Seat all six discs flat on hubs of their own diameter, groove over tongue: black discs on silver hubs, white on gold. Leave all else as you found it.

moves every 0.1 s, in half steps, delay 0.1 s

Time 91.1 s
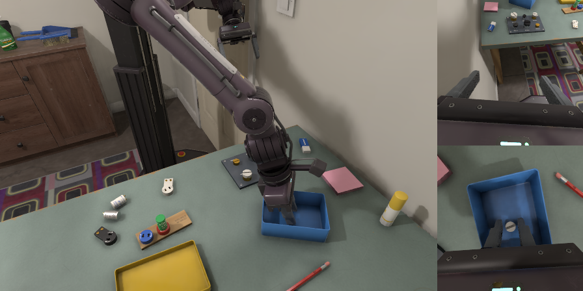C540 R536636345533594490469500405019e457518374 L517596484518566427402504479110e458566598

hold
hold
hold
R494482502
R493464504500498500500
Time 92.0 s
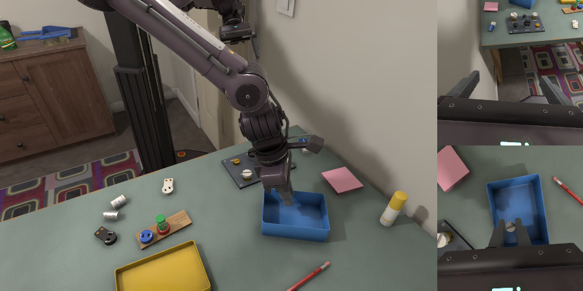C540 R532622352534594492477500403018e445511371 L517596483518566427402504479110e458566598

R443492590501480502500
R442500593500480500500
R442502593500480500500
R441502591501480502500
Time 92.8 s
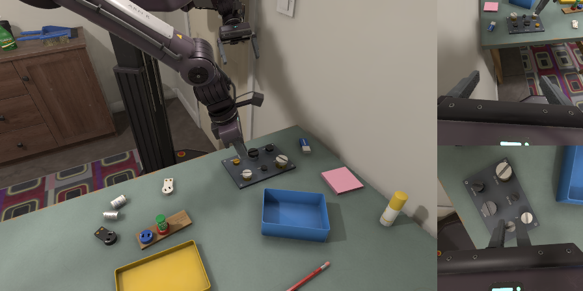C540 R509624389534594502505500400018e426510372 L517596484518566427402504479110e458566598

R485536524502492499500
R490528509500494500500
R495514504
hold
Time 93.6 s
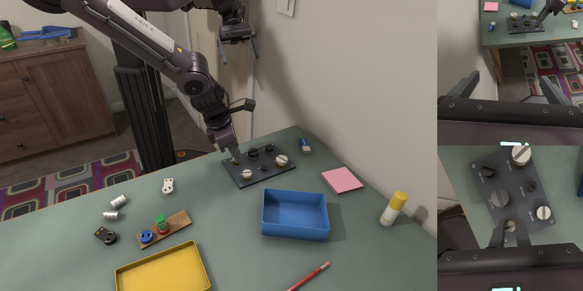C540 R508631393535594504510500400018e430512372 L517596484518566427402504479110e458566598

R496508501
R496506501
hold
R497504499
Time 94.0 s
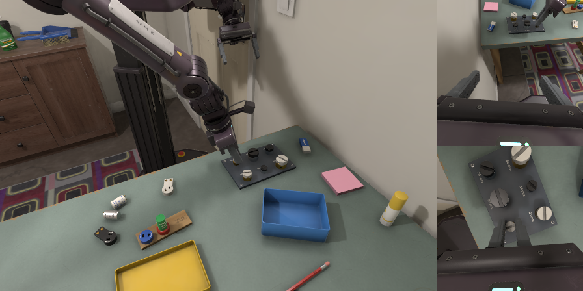C540 R508632393535594504510500400018e430512372 L517596484518566427402504479110e458566598

hold
hold
R496506501
R496512501
R496516501
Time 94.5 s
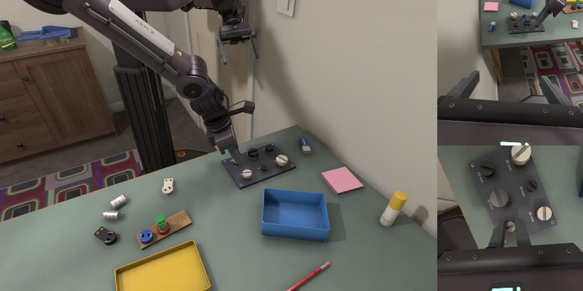C540 R508632393535594504510500400018e431512372 L517596484518566427402504479110e458566598

R496516501
R496514501501500502500
R496510501
R496506501
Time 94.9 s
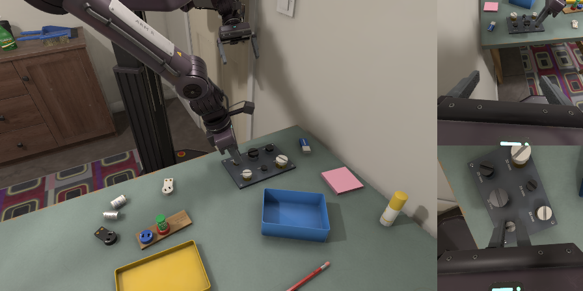C540 R508632393535594503509500400018e431512372 L517597484518566427402504479110e459566598

hold
hold
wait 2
R496504501
R496502501500500500510
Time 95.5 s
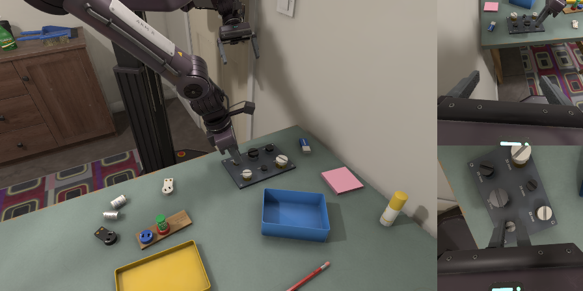C540 R508632393535594504510500400018e431512372 L517596484518566427402504478110e458566598

hold
hold
hold
hold
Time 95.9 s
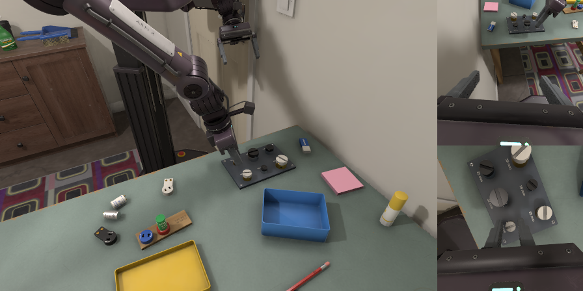C540 R508632393534594504509500400028e431512372 L517596484518566427402504479110e458566598

hold
R498498501
R498482501
R494462502500502500540
R487440506499510498540
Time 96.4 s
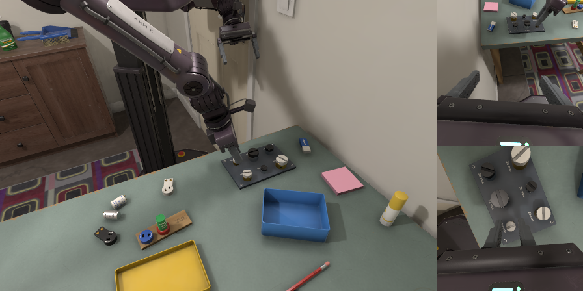C540 R508628393534594503509500400028e427511372 L517596483518566427402504479110e458566598

R481428513499518498540
R472434518499526498540
R467446521499528498540
R469464521499524498540
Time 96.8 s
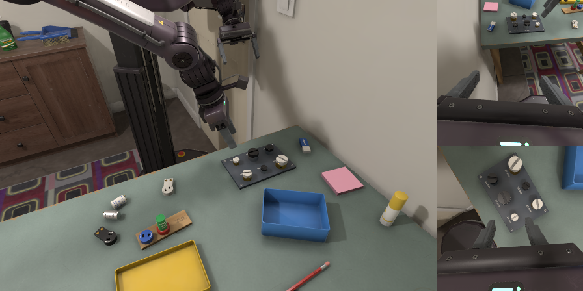C540 R503613396536593497491500400068e414508375 L517596484518566427402504479110e458566598

R478480516499516498540
R486492509500508500527
hold
hold
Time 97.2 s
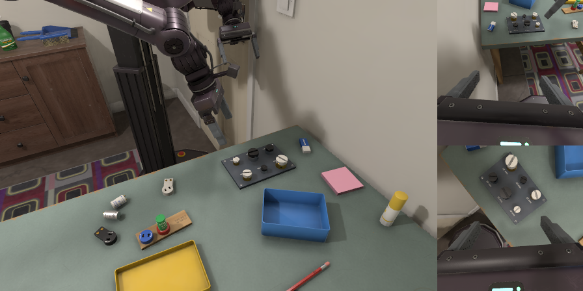C540 R500610398536593494483500401109e410507377 L517596484518566427402504479110e459566598

hold
hold
R494504500
hold
hold
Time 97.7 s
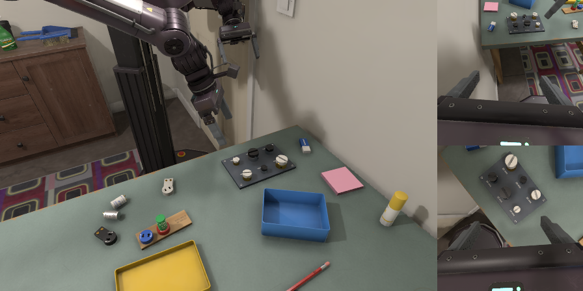C540 R500610398536593494483500401109e410507377 L517596484518566427402504479110e458566598

hold
hold
hold
hold
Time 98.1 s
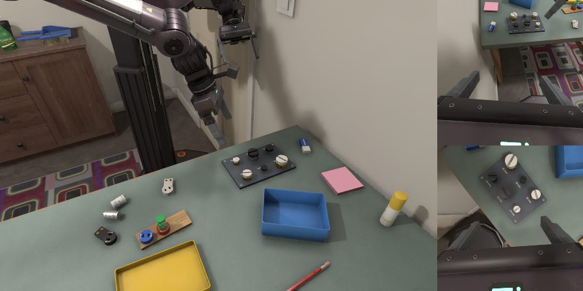C540 R500610398536593494483500401109e410507377 L517596484518566427402504479110e458566598

hold
hold
hold
hold
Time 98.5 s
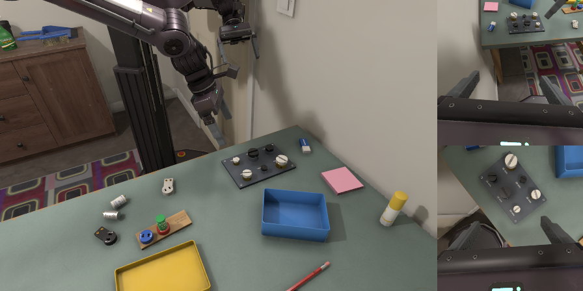C540 R500610398536593494483500401109e410507377 L517596484518566427402504479110e458566598

done
